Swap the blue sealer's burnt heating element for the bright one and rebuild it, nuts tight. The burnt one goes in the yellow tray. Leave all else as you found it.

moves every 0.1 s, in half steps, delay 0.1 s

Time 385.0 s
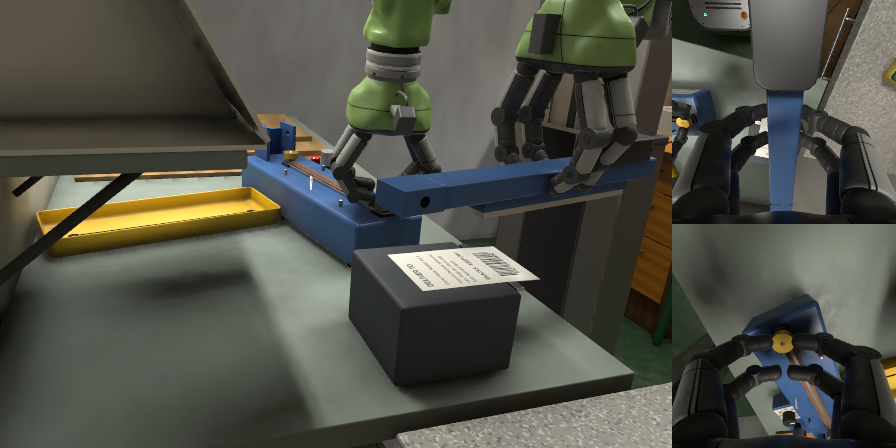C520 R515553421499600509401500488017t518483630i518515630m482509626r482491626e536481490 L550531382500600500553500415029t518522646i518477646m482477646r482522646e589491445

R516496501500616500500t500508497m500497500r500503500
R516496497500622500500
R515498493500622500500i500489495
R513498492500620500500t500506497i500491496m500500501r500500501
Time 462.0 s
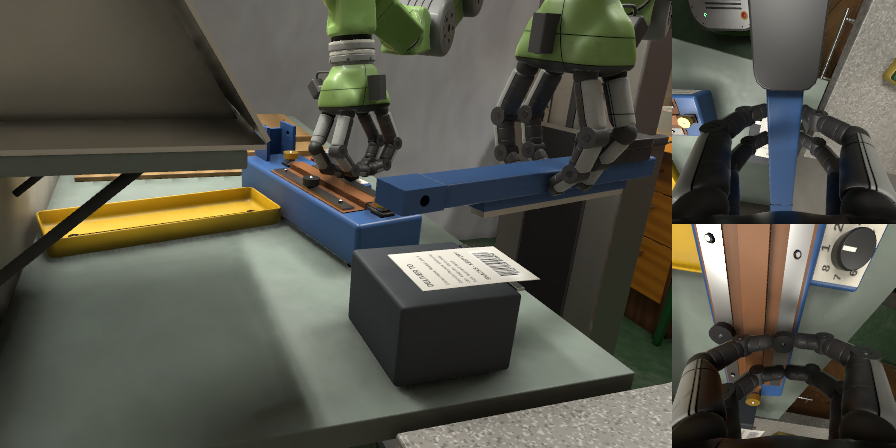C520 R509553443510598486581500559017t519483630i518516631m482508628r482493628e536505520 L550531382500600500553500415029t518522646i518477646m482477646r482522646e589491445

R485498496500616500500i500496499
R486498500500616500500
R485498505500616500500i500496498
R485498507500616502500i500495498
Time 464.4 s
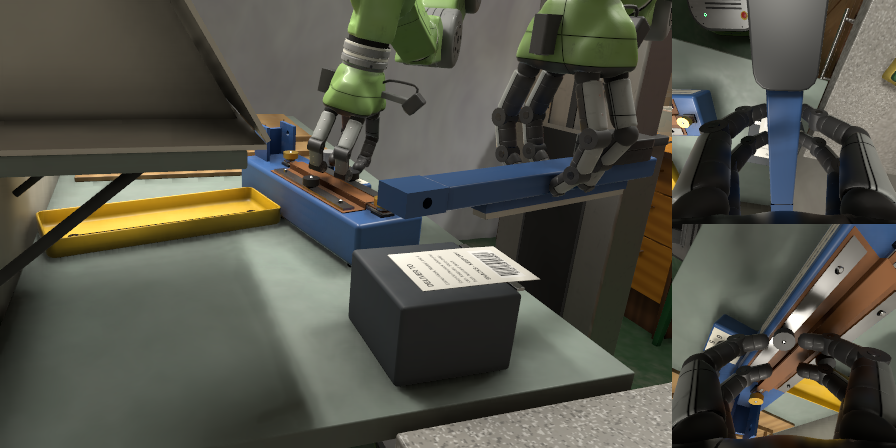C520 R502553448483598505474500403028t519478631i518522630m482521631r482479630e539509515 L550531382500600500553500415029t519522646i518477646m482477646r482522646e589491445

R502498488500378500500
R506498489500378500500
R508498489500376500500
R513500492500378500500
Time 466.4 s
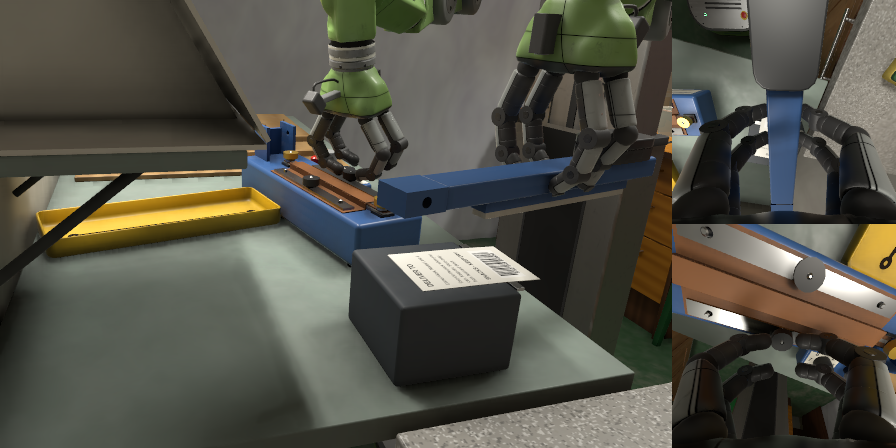C520 R508553450509598515414500552021t519481631i518519631m482519631r482481630e534492512 L550531382500600500553500415029t519522646i518477646m482477646r482522646e589491445

R497498507500470500500t500499500i500499500m500499500r500501500
Rt500501498i500496497m500496498r500503498
Rt500505497i500492495m500493496r500506496
R502498502500508500500t500507496i500490495m500491495r500508495
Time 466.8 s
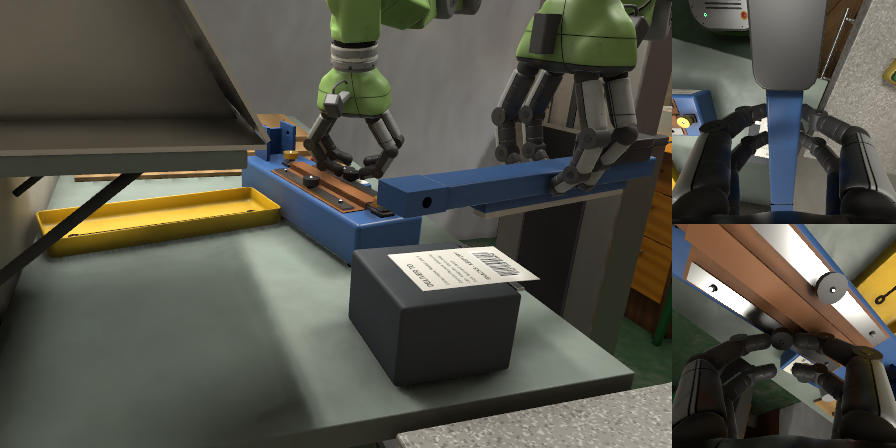C520 R507553451506598517405500531020t519481630i518517630m482515630r482485629e535489512 L550531382500600500553500415029t519522646i518477646m482477646r482522646e589491445

R508496499500548500500t500506497i500491496m500494497e495500497
R513496496500594502500t500508497i500489496m500495498r500506498e492512503
R513496492498618502500r500504500
R511498490498624500500i500489496m500497500
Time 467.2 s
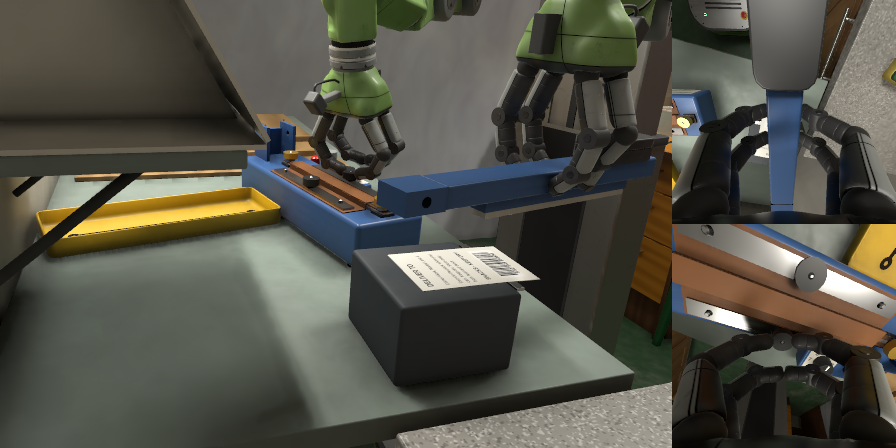C520 R509553450512598513427500568017t519483630i518516630m482507626r482492625e534490512 L550531382500600500553500415029t519522646i518477646m482477646r482522646e589492445

R506498489500622500500t500507497i500488495
R504498487500622500500
R500500486500624500500t500506498i500491496m500501501r500499501
R496500487498624500500t500504498i500493497m500503501r500497502
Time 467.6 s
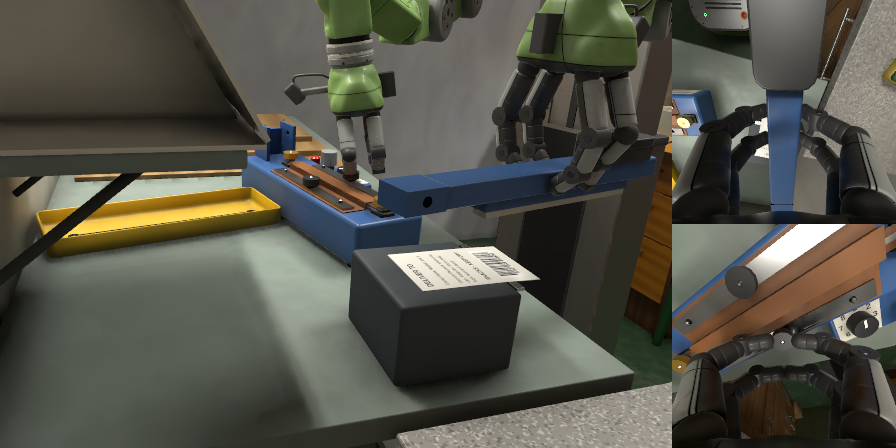C520 R511553446517599497517500599016t519483631i518515631m482507627r482493627e534501517 L550531382500600500553500415029t519522646i518477646m482477646r482522646e589492445

R492500489498622500500t500503499i500495498m500504502r500496502
R489500492500622500500t500502499i500495498m500504502r500496502
R487500494500624498500i500496499
R485500496500624500500m500503501r500498501
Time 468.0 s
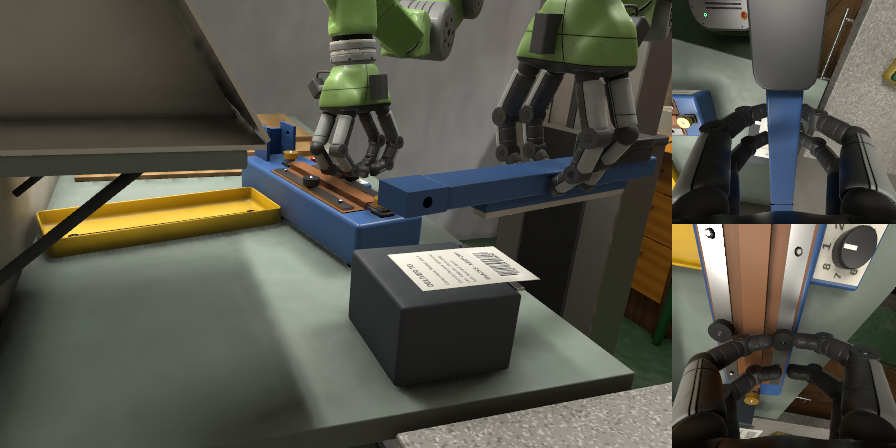C520 R508553443508599485587500549017t519483631i518516631m482511629r482489629e536508520 L550531382500600500553500415029t519522646i518477646m482477646r482522646e589492445

R484498501500622500500i500495498m500501500
R484498503500622500500t500503499i500493497m500499500r500501500
R485500507498624500500t500504498i500491495m500496498r500503498
R485500508498622500500t500505497i500489494m500495497r500505497
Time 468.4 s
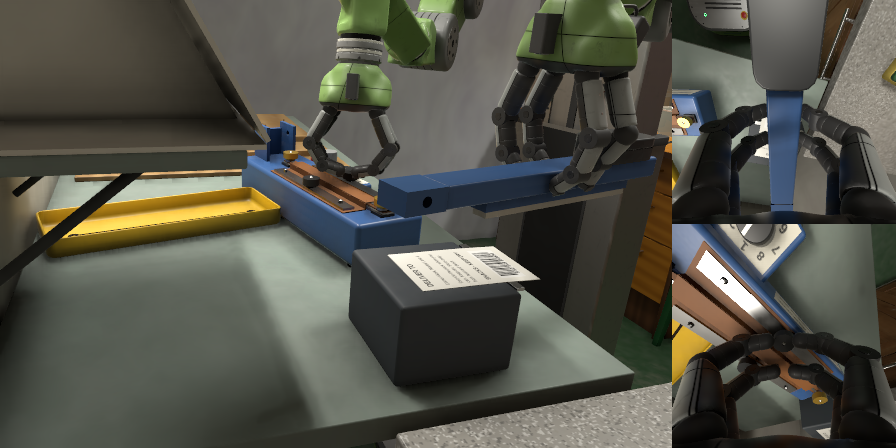C520 R505553443494599484593500465017t519483631i518516631m482511629r482489629e539512521 L550531382500600500553500415029t519522646i518477646m482477646r482522646e589492445

R485498510500622500500i500490495r500504498
R486498514500624500500m500498499
R491498518500624500500
R493498519500622500500t500504499m500500501r500500501
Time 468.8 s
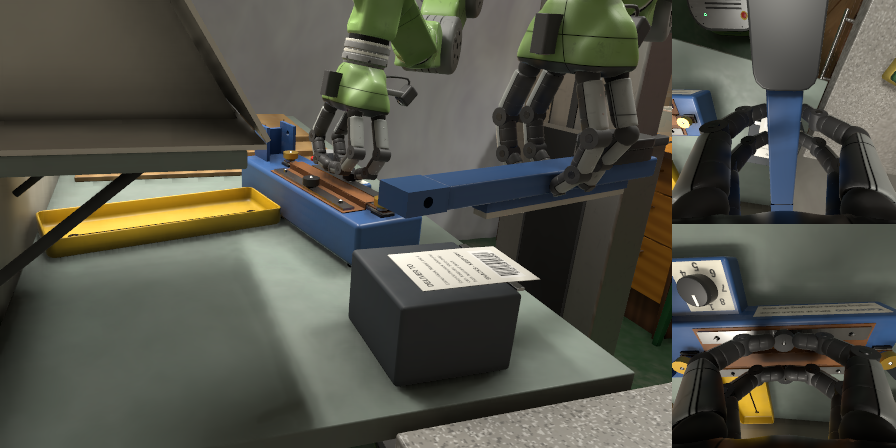C520 R503553445484598493542500409016t519484630i518516631m482507627r482492627e539512519 L550531382500600500553500415029t519522646i518477646m482477646r482522646e589492445

R495500521500622500500t500503499i500491496m500501501r500499501
R500500522500622500500i500493497m500502501r500498501
R504500522500622500500t499502499i500494497m500503501r500497501
R507500519500624500500t499501500i500495498m500504502r500496502
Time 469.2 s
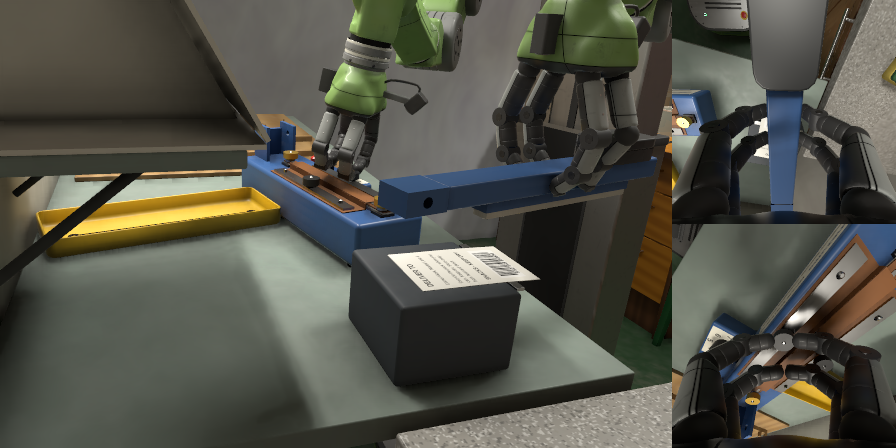C520 R502553448484598507458500409017t519484630i518516631m482508628r482491628e539510515 L550531382500600500553500415029t519522646i518477646m482477646r482522646e589492445

R511500516502624500500
R513498516502616498500t500501500i500496499m500501501r500498501
R510500513500580498500i500499499m500499499r500501499
R504500510500532500500t500500499i500501500
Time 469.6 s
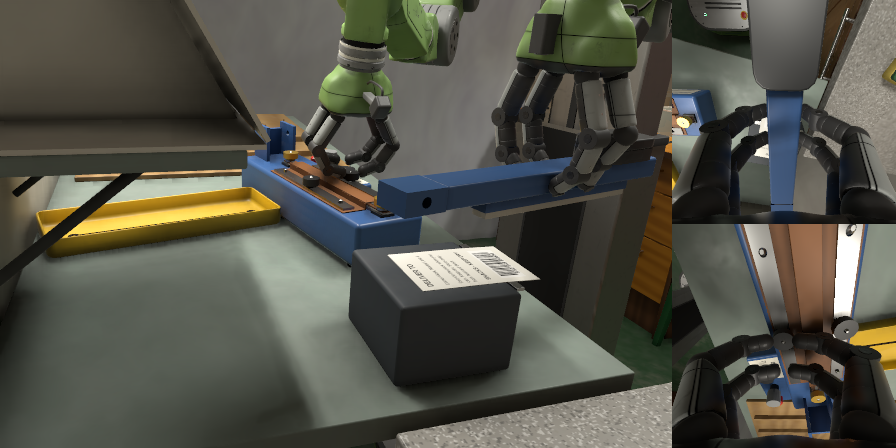C520 R505553451496598517403500475018t518482631i518516631m482511629r482488629e536508511 L550531382500600500553500415029t519522646i518477646m482477646r482522646e589492445

R497500505500464500500t500500499i500502500m500500499r500500499
R490500500500410500500t500499499i500502500m500502499
R489498494500382498500t500498500i500503500m500503500r500497500
R490498491500376500500t500494500i500505500m500508501r500492501
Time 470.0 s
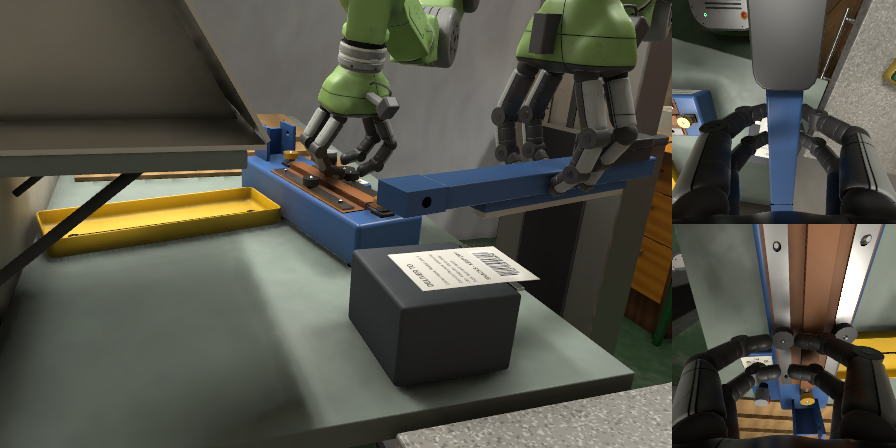C520 R503553450489598514419500441021t518481630i518518631m482512628r482488629e537509511 L550531382500600500553500415029t519522646i518477646m482477646r482522646e589492445

R492498489500376500500t500496500i500505500m500508502r500491501
R496498488500376500500t500499500i500503500m500507502r500493501
R500498488500376500500i500500499r500496501
R504498487500376500500i500499500m500503501
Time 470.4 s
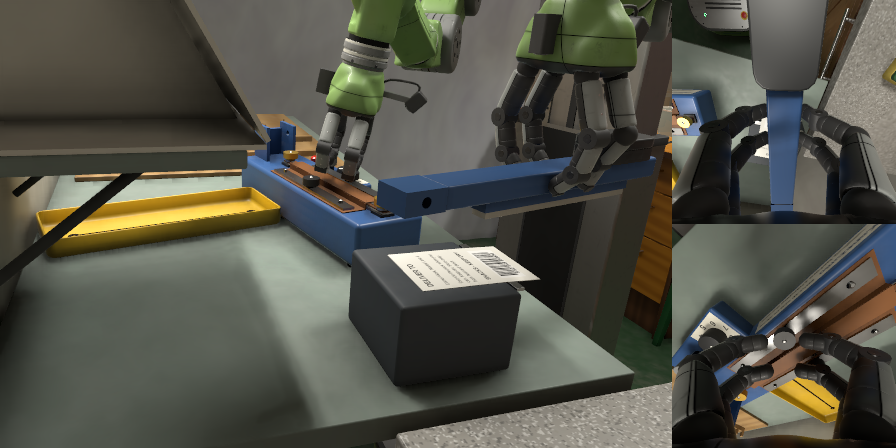C520 R502553447483598501496500400030t518477630i518523631m482520630r482480630e539511516 L550531382500600500553500415029t519522646i518477646m482477646r482522646e589492445

R506498487500378500500i500499500
R509498490500378500500
R513498492498376500500
R515498493498376500500
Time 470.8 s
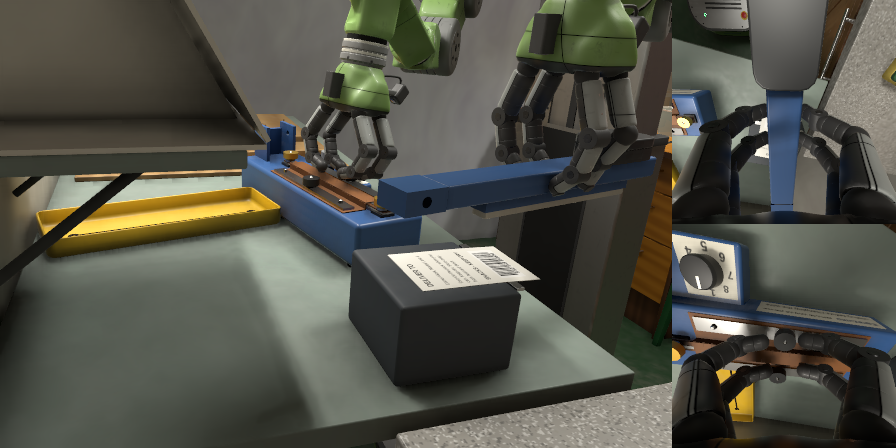C520 R503553443488598487575501434028t518478631i518522631m482522631r482479630e539513520 L550531382500600500553500415029t519522646i518477646m482477646r482522646e589492445

R516498497500376500500
R517500503500376500500 Lt499467483i501546471m501545472r501454471
R517498505500376500500
R516498510500378500500
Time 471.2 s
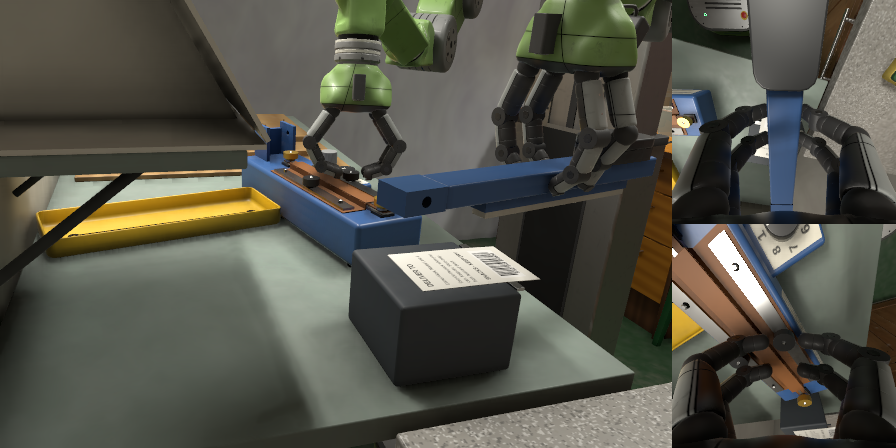C520 R507553442503598483599500517028t518478631i518522631m482522631r482479630e537511521 L550531382500600500553500415029t519522646i518477646m482477646r482522646e589492445

R516498512500376500500 Li501546472m501546473r501454472
R513500516500376500500
R509498517500376500500
R507496519500376500500
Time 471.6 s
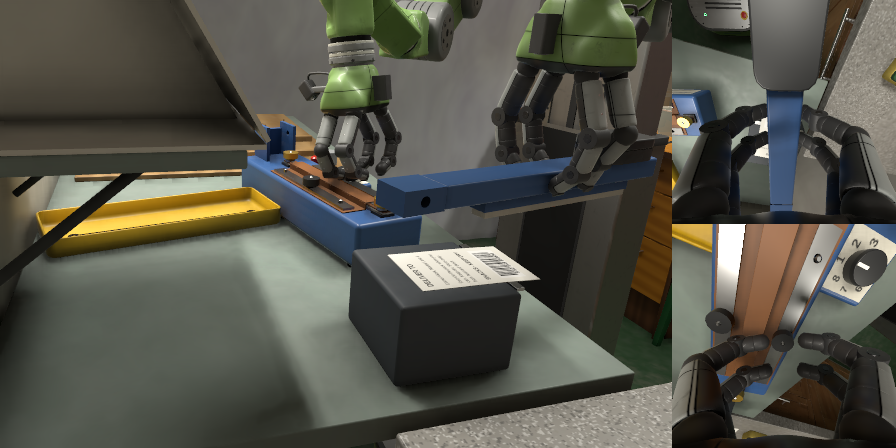C520 R510553445515599491549500587028t518478631i518522631m482522631r482479630e535507519 L550531382500600500553500415029t518522646i518477646m482477646r482522646e589492445

R503496520500378500500
R499498520500376500500
R495498519500376500500
R493498517500376500500t500503500i500497500m500497500r500502500
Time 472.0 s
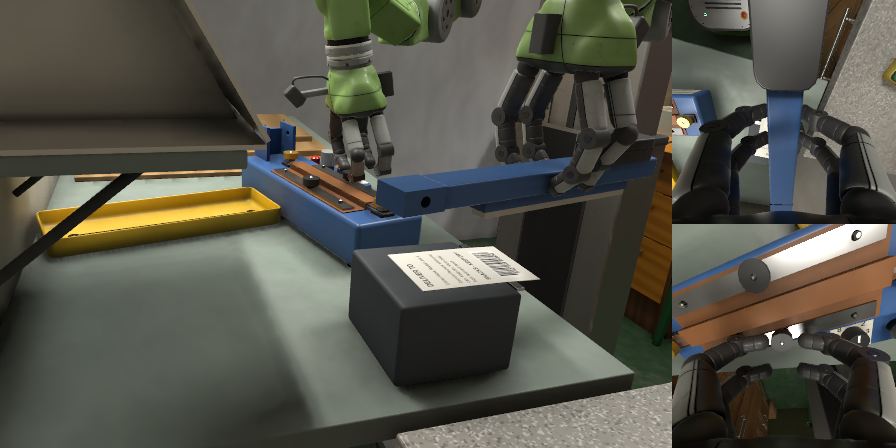C520 R510553448516598506464500593028t518478631i518522631m482522631r482479630e534499515 L550531382500600500553500415029t518522646i518477646m482477646r482522646e589492445

R490498516500376500500t500505500i500495500m500495500r500504500
R490498514500384500500i500495500m500495500r500504500
R493498509500426500500t500499500i500495500m500495500r500505501
R497498507500470500500i500498500m500498500r500502501
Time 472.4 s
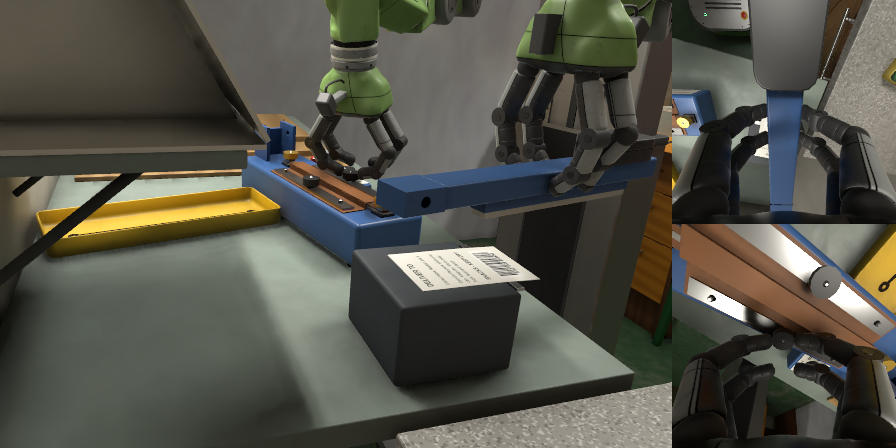C520 R508553451506598517406500533020t518482631i518517631m482517631r482483630e535491512 L550531382500600500553500415029t518522646i518477646m482477646r482522646e589492445

Rt500501498i500496497m500497498r500503498
Rt500505497i500493495m500494496r500506496
R502498502500502500500t500507497i500490494m500491495r500508495
R506498499500536500500i500491496m500493497e495486497
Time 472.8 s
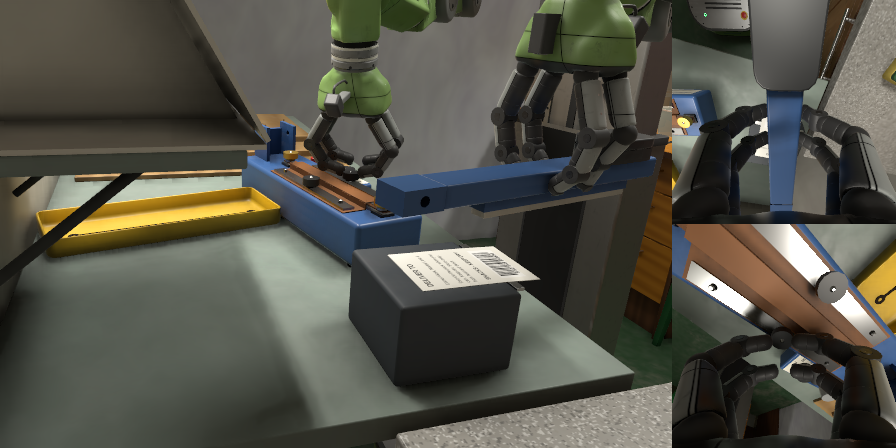C520 R507553451506598517405500530017t518482629i518515629m482512628r482487628e535491512 L550531382500600500553500415029t518522646i518477646m482477646r482522646e589492445

R512498496500584500500t500507498i500490496m500494498r500505498
R513498492500614502500i500489496r500504499
R511500490500620500500t500508498i500488496m500497500
R506500489498622500500i500488495
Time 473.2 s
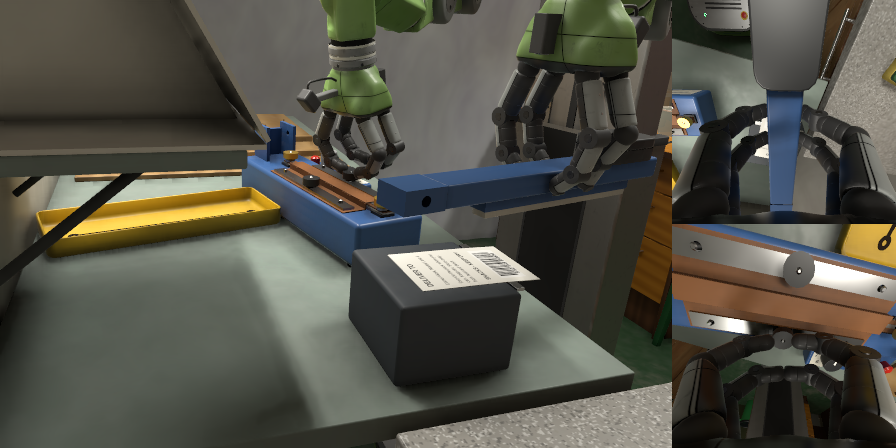C520 R510552449514598511439500579016t518484630i518515630m482506626r482493626e534491512 L550531382500600500553500415029t518522646i518477646m482477646r482522646e589491445

R504500487498622500500t501506497i500489495m500499500r500501500
R500502488500624500500t501505497i500491496m500501501r500499501
R496502488500624500500t500503498i500493497m500503502r500497502
R492502489500624500500t500502499i500495498m500504502r500496502
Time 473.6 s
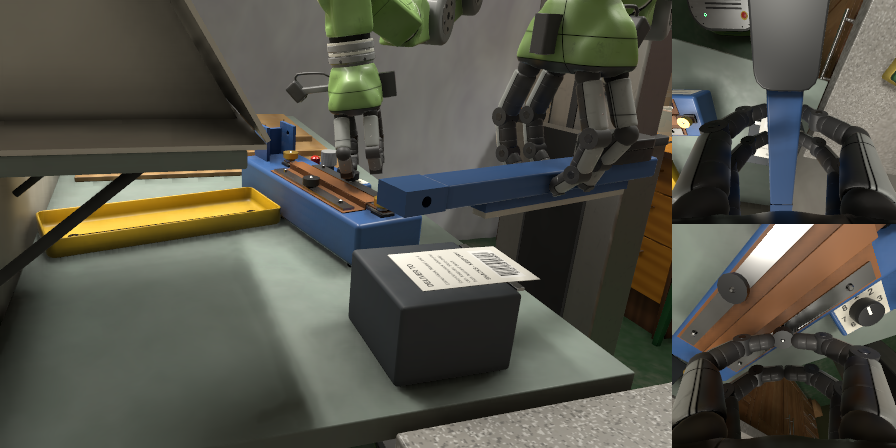C520 R511552446517598496521500598016t519484631i518515631m482507627r482492627e534500516 L550531382500600500553500415029t518522646i518477646m482477646r482522646e589491445

R488502490500624500500i500496498m500504502r500496502
R485502494498622500500i500496499
R483500497498622500500t500502499m500502501
R484500501500624500500i500495498
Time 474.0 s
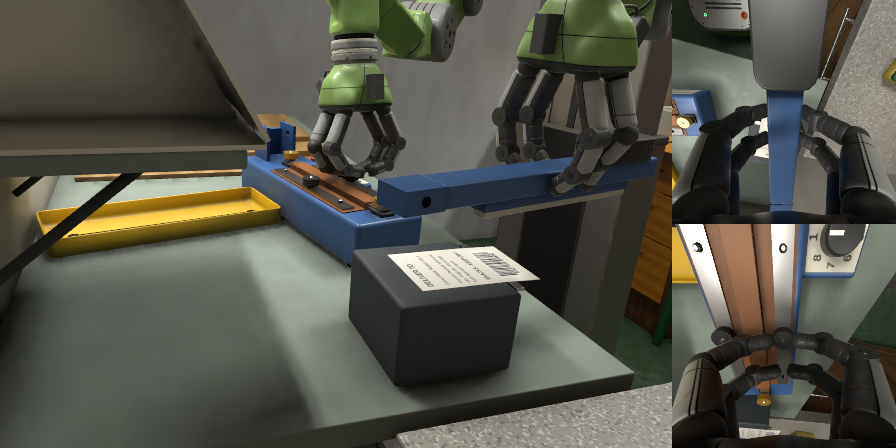C520 R508552442508598484589500546017t519483630i518516631m482511629r482488629e536507520 L550531382500600500553500415029t518522646i518477646m482477646r482522646e589491445

R482502503500624500500t500503498i500492496m500498499r500502499
R483502507500622500500t500504498i500491495m500497498r500503498
R484500511498622500500t500505498i500489495m500495498r500505498
R486500514498624500500t500506497i500488494m500495497r500505497
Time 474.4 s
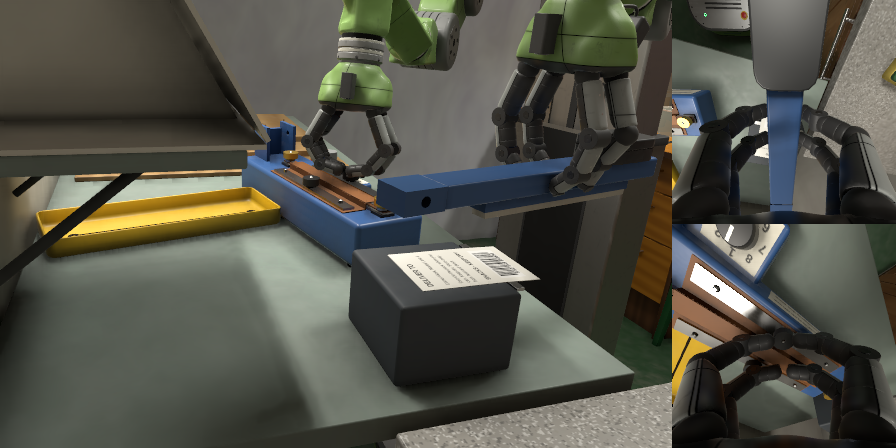C520 R505552442493599484592500461016t519484630i518516631m482509628r482490628e538511521 L550531382500600500553500415029t518522646i518477646m482477646r482522646e589491445

R487500518500624500500t500506498r500503499
R491500520500622500500t500505498i500490495m500499500r500501500
R495500521500622502500t500504499i500491496m500501501r500499501
R498502523500622500500t500502499i500492496m500503501r500498501
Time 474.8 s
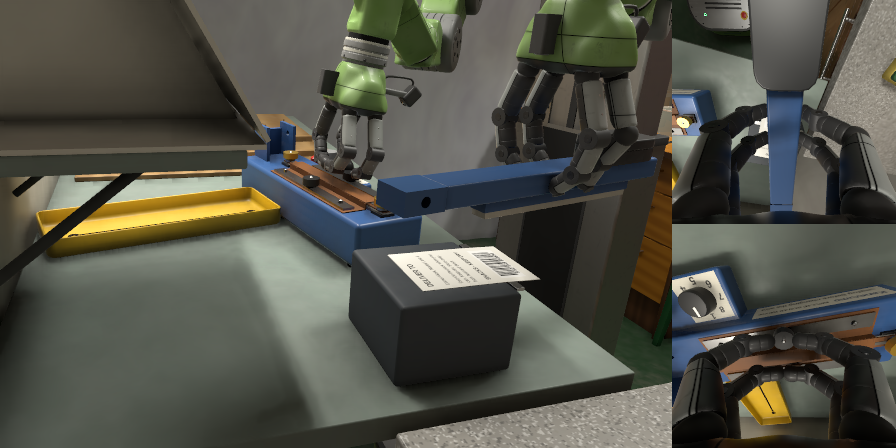C520 R502552445483598495528500404016t519484630i518516631m482507627r482492627e539511519 L550531382500600500553500415029t518522646i518477646m482477646r482522646e589491445

R502502522500622500500t500501500i500493498m500504502r500497502
R506502521500622500500i501494498r500496502
R509500519500622500500i501495498m500503502
R511500516500624500500i501495498
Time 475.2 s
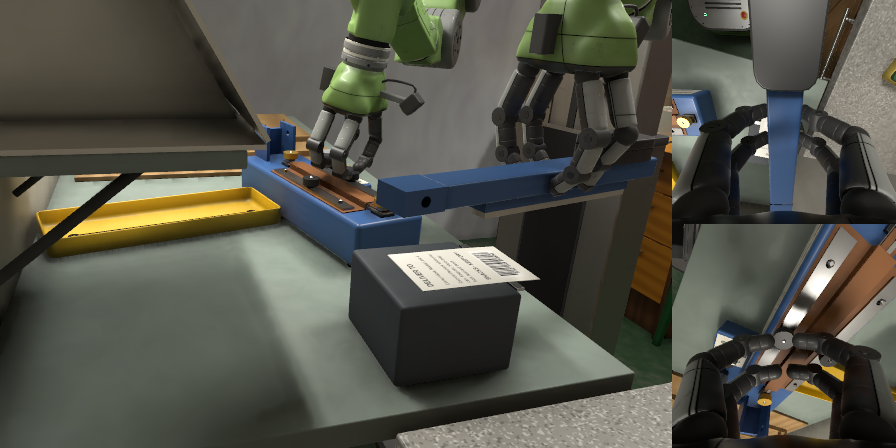C520 R503552449487598511435500424017t519484630i518516631m482511629r482489629e538508513 L550531382500600500553500415029t518522646i518477646m482477646r482522646e589491445

R514500514500622500500m500501500
R512500510500592500500t500501500i500498500
R507500507500548500500t500501500i500500501m500499500r500501500
R499500504502482500500t500499500i500502500m500501500r500499500
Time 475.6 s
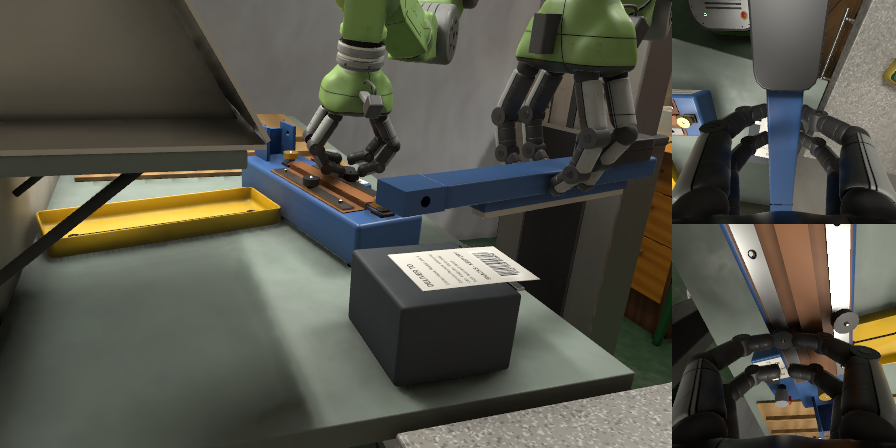C520 R505552451496598517403500477017t519483631i518516631m482511629r482488629e536507511 L550531382500600500553500415029t518522646i518477646m482477646r482522646e589491445

R490500502502422500500t500498500i500502500r500498500
R488500498500386498500t500497500i500503500m500503500r500497500
R489498492500376498500t500496500i500504500m500504500r500496500
R492498489500376500500t500496499i500506499m500508500r500493500
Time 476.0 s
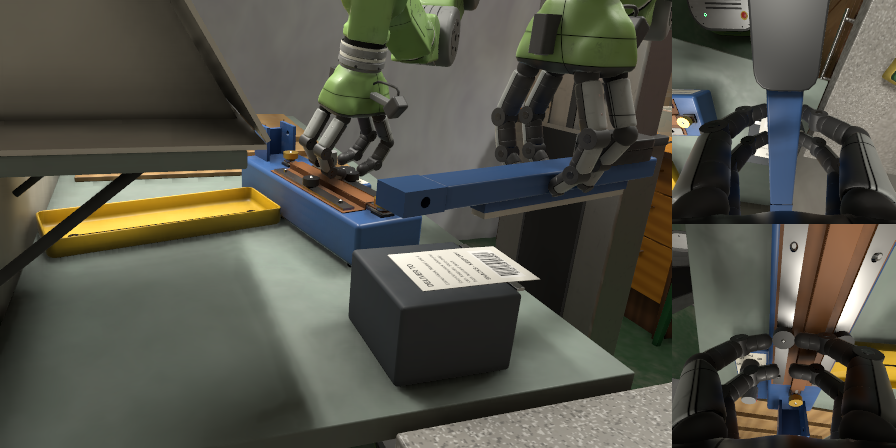C520 R503553450488598513430501429023t519481631i518519632m482513629r482486629e537508512 L550531382500600500553500415029t518522646i518477646m482477646r482522646e589491445

R496498488498376500500t500498500i500504499m500508501r500493501
R500498486498376500500i500501499
R502498486500378500500
R504498487500376500500
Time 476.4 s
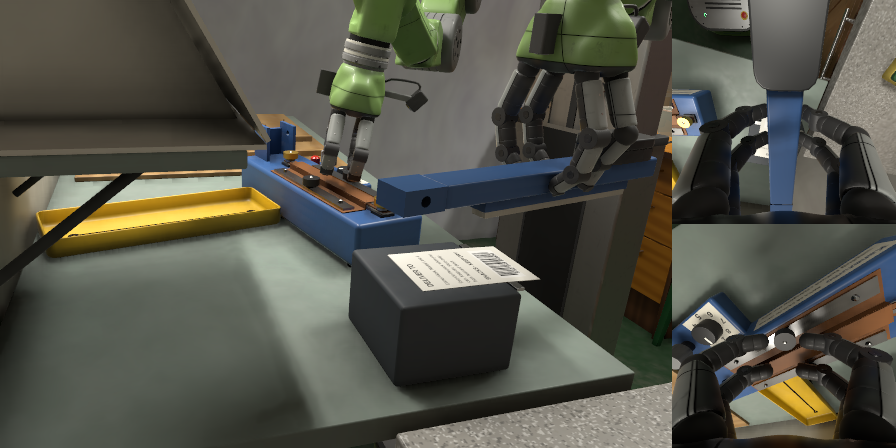C520 R502553446483599498511500401029t519478631i518523631m482521630r482479630e539511517 L550531382500600500553500415029t518522646i518477646m482477646r482522646e589491445

R507500491500376500500i500499500
R511498492498378500500
R515498493498378500500
R516498497500376500500
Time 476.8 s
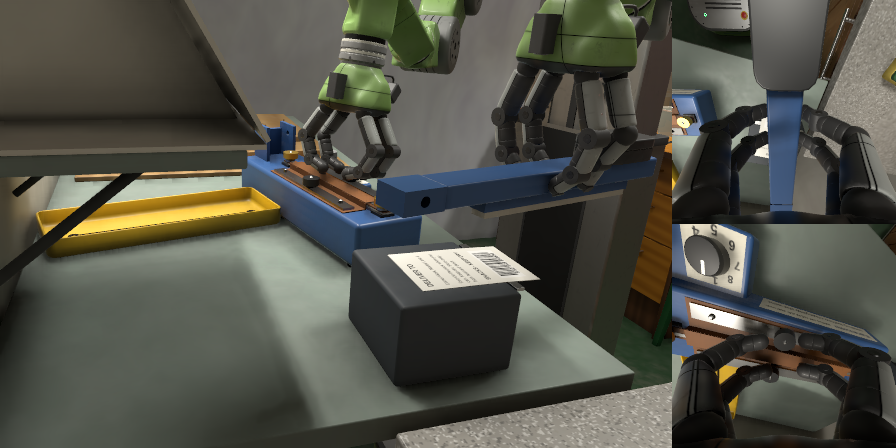C520 R504553443490598486584500446028t519478631i518522630m482521630r482479630e539512520 L550531382500600500553500415029t518522646i518477646m482477646r482522646e589491445

R516498499500376500500
R517498503500376500500
R517498507500376500500
R516498512500376498500
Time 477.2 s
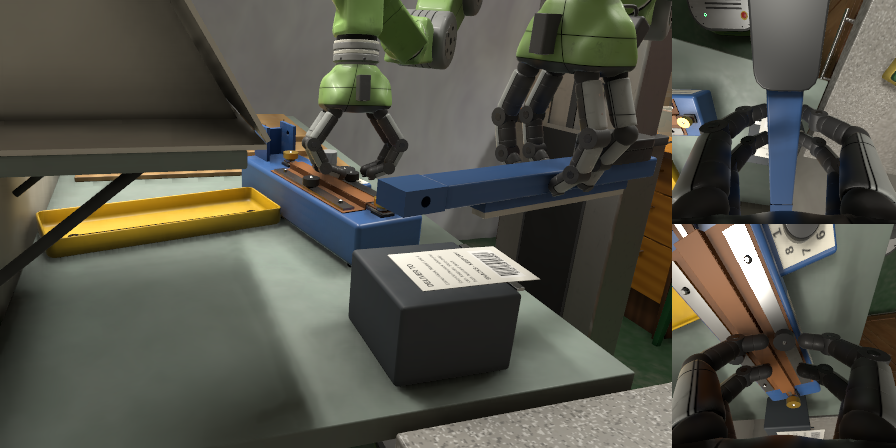C520 R507553442505599484595500532028t519478631i518522630m482521630r482479630e537510521 L550531382500600500553500415029t518522646i518477646m482477646r482522646e589491445

R514498514500378498500
R511498516498376500500
R507498519498376500500
R504498522500376500500
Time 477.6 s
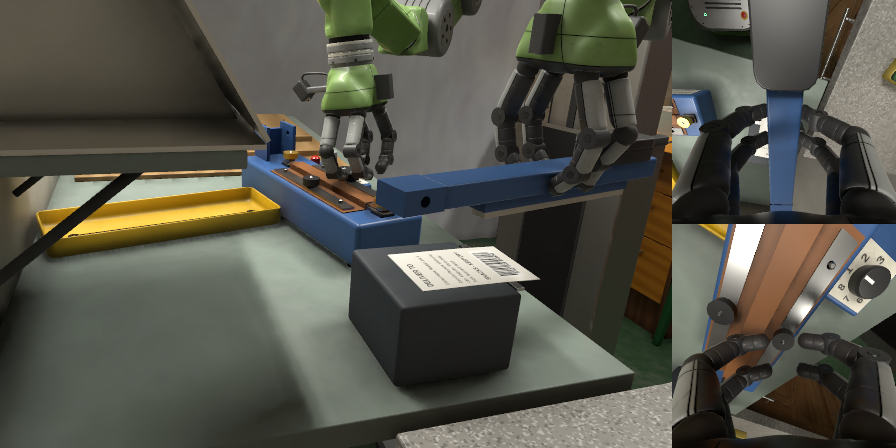C520 R510553445516598494535500594028t519478631i518522630m482521630r482479630e535505518 L550531382500600500553500415029t518522646i518477646m482477646r482522646e589491445

R501498520500376500500
R497498519500376500500
R493496517500378500500t500501500i500499500m500499500r500501500
R490496516500376500500t500505500i500495500m500495500r500505500
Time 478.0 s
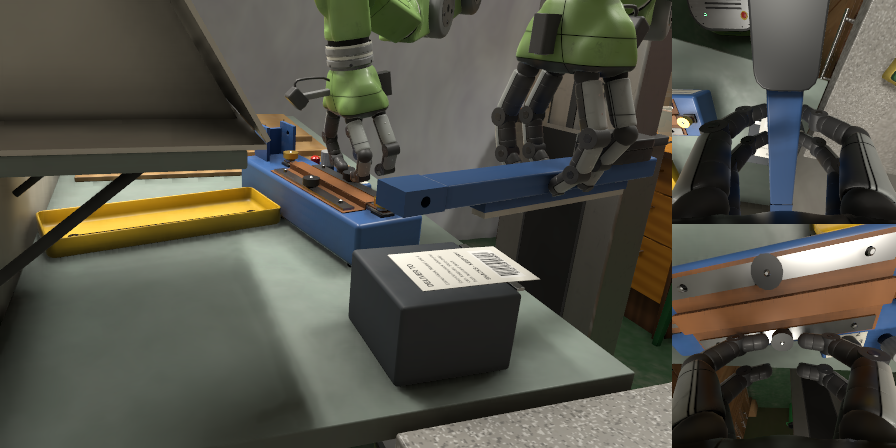C520 R510553449515598509450500587028t519478631i518522630m482521630r482479630e533497514 L550531382500600500553500415029t518522646i518477646m482477646r482522646e589491445

R488498514500376500500t500505500
R492498511500410500500t500504500i500495500m500495500r500505500
R497498507500460500500t500498500i500495500m500496500r500504500
Rt500500499i500498499m500498499r500502499
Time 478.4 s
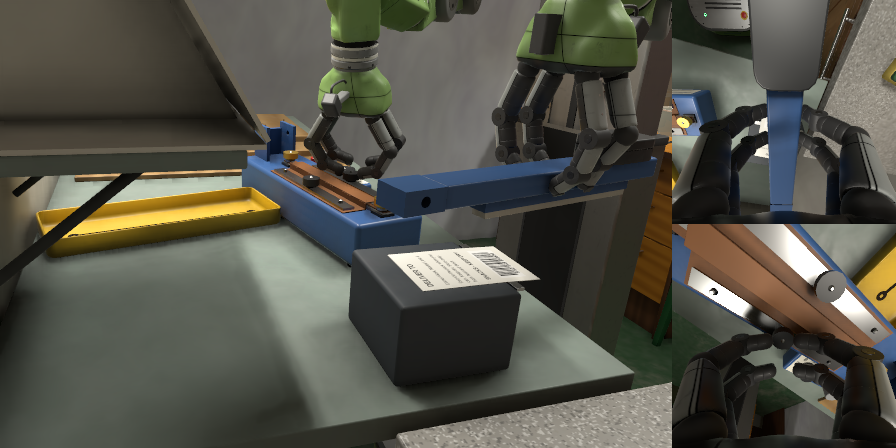C520 R508553451506598517405500531019t519482631i518517631m482516630r482484630e535490512 L550531382500600500553500415029t518522646i518477646m482477646r482522646e589491445

Rt500503498i500494497m500495497r500505497
Rt500504498i500494496m500495497r500505497
R506498501498536500500t500501499i500497498m500499499r500501499
R512498496498582502500t500503499i500495498m500498500r500502500
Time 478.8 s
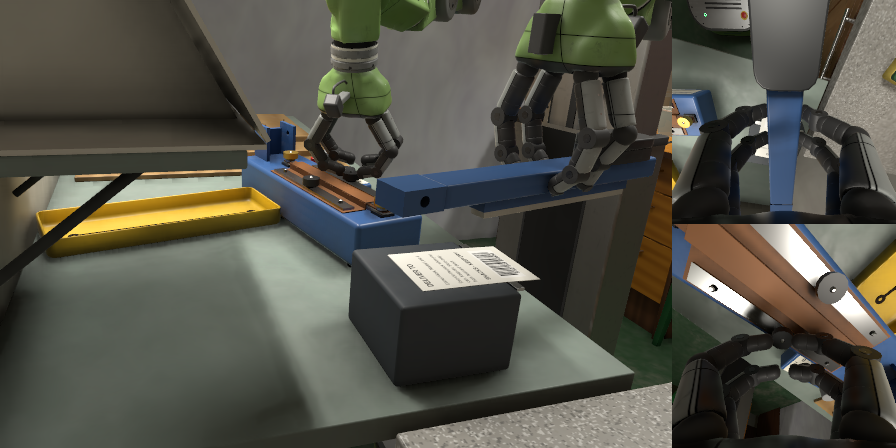C520 R508553451506598517406500533017t519482630i518515630m482511628r482489628e535490512 L550531382500600500553500415029t518522646i518477646m482477646r482522646e589491445

R513498494500612500500t500504499i500494498m500498500r500502500
R513500492500622500500i500495499m500498500r500502500
R509500490500622500500
R504502489500622500500
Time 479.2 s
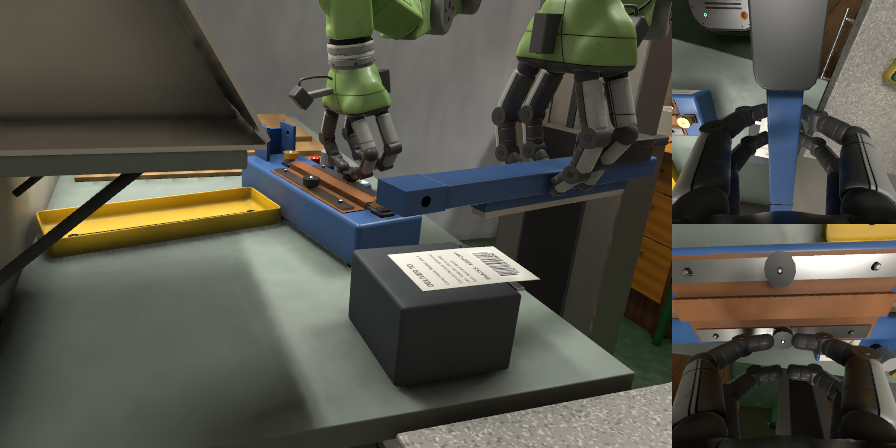C520 R510552448515599507457500590016t519483630i518516630m482510628r482490628e534496513 L550531382500600500553500415029t518522646i518477646m482477646r482522646e589491445

R502502488500624498500t500503499
R498502488500624500500
R494502489500622500500
R490502489500622500500
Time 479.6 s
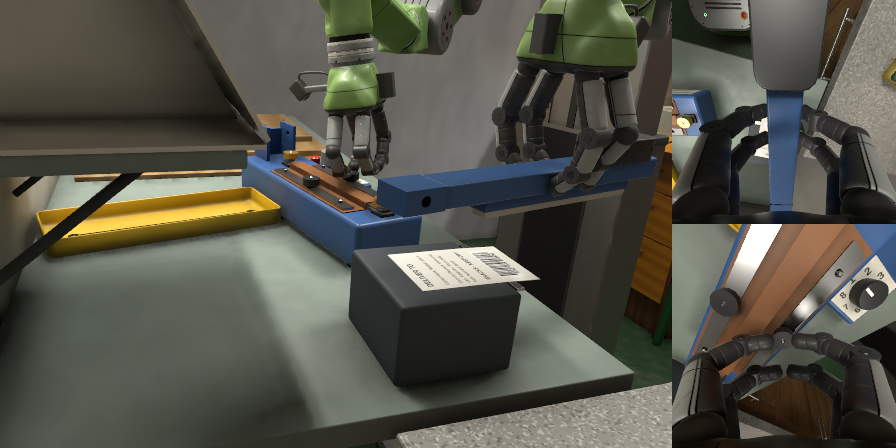C520 R510552445515599493542500591016t519483630i518515630m482510628r482490628e534504517 L550531382500600500553500415029t518522646i518477646m482477646r482522646e589491445

R487502494498622500500
R485502496498624500500
R484502499500624500500
R482502503500622500500
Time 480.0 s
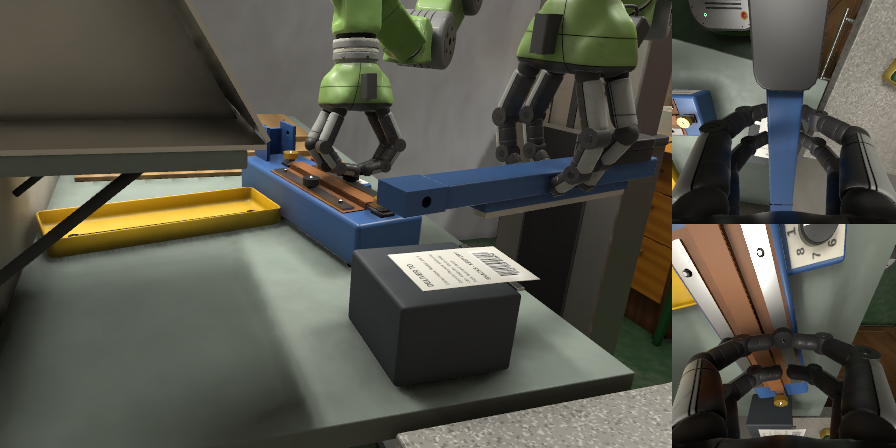C520 R507552442502598483599500514016t519483630i518516630m482510628r482490628e537511521 L550531382500600500553500415029t518522646i518477646m482477646r482522646e589491445

R483502507500622500500
R484502511500622500500
R486502514500622502500
R486502516500622502500
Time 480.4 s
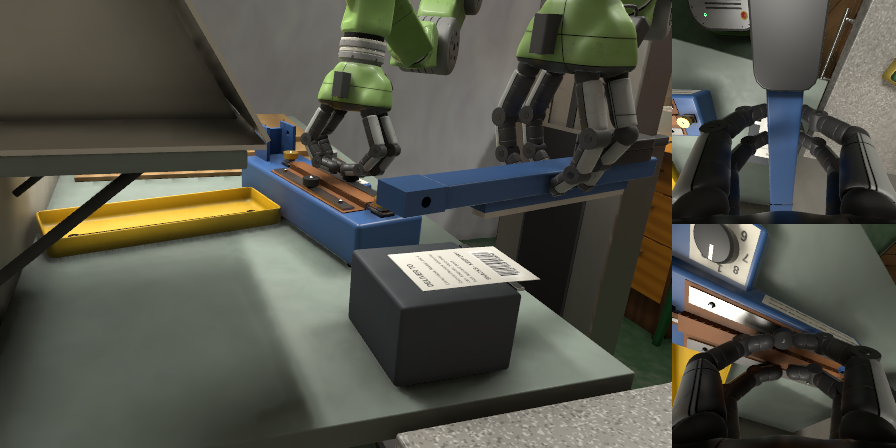C520 R504552443490599486581500441016t519484630i518516631m482510628r482490628e539512520 L550531382500600500553500415029t518522646i518477646m482477646r482522646e589491445

R491502520500622500500
R493502521500624500500
R497502521500624502500
R502502522500622502500
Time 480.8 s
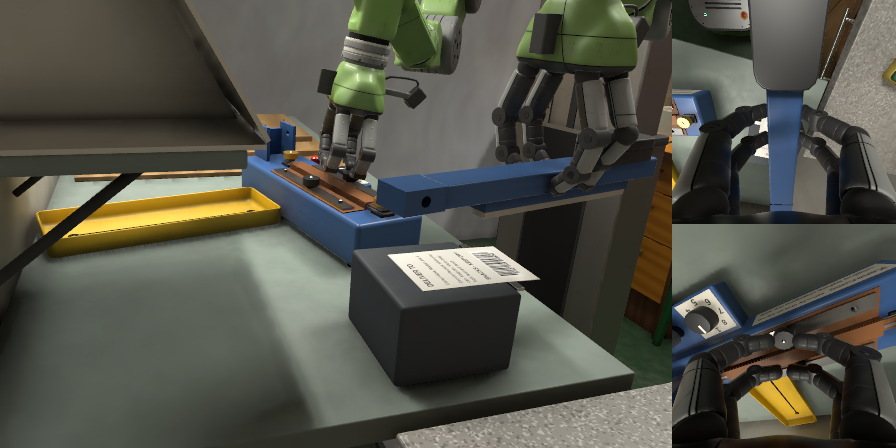C520 R502552446483599499506500400016t519484630i518516631m482510628r482490628e539512517 L550531382500600500553500415029t518522646i518477646m482477646r482522646e589491445

R506502521500622500500
R507502519502622500500i500493497
R511502518502622500500
R513500516502622500500t500502500i500494497
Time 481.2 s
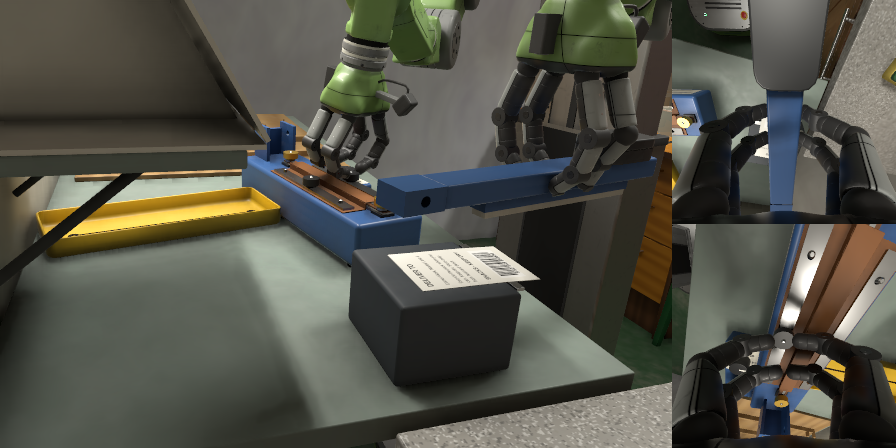C520 R503552450488599513427500432016t519484630i518516631m482510628r482490628e538509513 L550531382500600500553500415029t518522646i518477646m482477646r482522646e589491445

R510502513500592500500t500501500i500497499
R506502509500550502500t500500499i500501500
R499500506500484502500t500499500m500501500r500499500
R490500502502422500500t500498500i500503500m500502500r500498500
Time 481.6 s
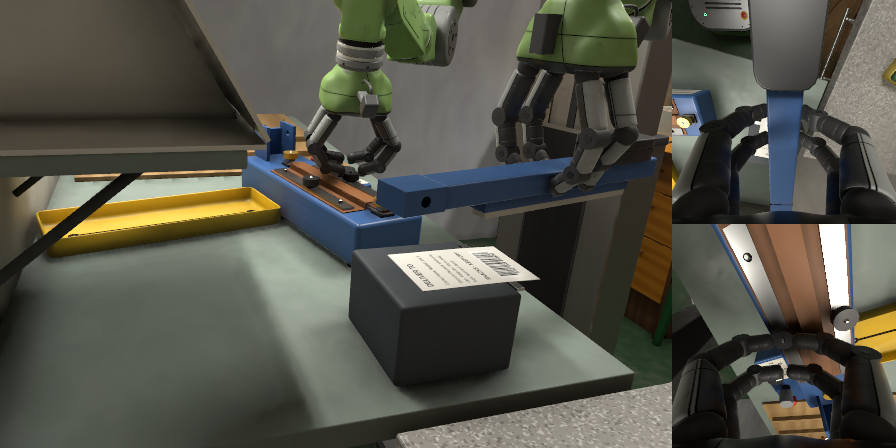C520 R505552451496599517402500478017t519483629i518516630m482510628r482490628e536508511 L550531382500600500553500415029t518522646i518477646m482477646r482522646e589491445

R487500496502384500500t500497500i500503500m500503500r500497500
R489500492500376500500t500496500i500505500m500505500r500495500
R492498489500376500500i500505500m500509501r500491501
R496496488500376500500t500498501m500508502r500492502
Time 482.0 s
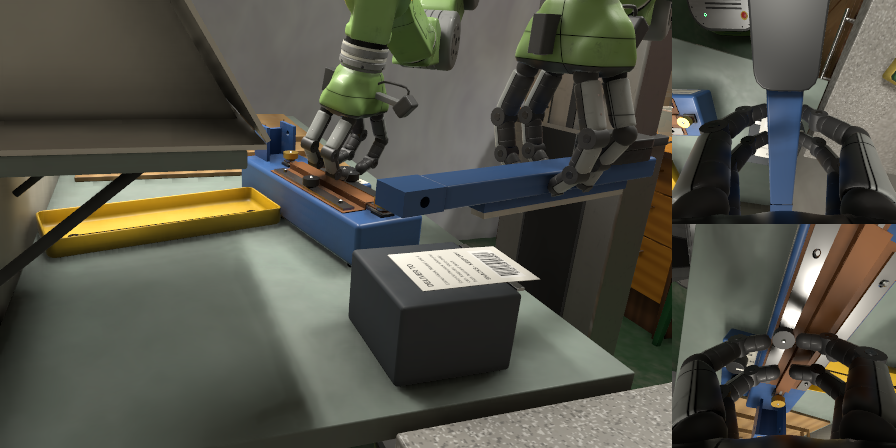C520 R502553449485598509448500415025t519479629i518520630m482514628r482487628e538510513 L550531382500600500553500415029t518522646i518477646m482477646r482522646e589491445

R498496488498376500500i500501500m500506502r500494502
R500498488498378500500i500499500
R504500487500378500500m500502501r500498501
R508500489500376500500
